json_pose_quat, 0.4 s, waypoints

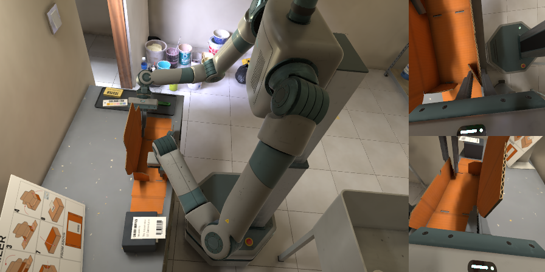R 530 -75 38, 0 76 -65, 100 0 0, 2. L 403 121 31, 0 -20 -98, -100 0 0, 24. Base. Camera 363 722 1012, -10 -64 -76, -99 1 12
{"right": {"position": [0.530, -0.075, 0.038], "rotation": [0.298, -0.643, -0.640, -0.296], "gripper": 0.002}, "left": {"position": [0.403, 0.121, 0.031], "rotation": [0.073, 0.703, -0.704, 0.072], "gripper": 0.024}, "base": [0.000, 0.000, 0.000]}

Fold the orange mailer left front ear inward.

{"right": {"position": [0.530, -0.074, 0.037], "rotation": [0.297, -0.643, -0.641, -0.296], "gripper": 0.000}, "left": {"position": [0.412, 0.149, 0.040], "rotation": [0.073, 0.702, -0.705, 0.072], "gripper": 0.048}}
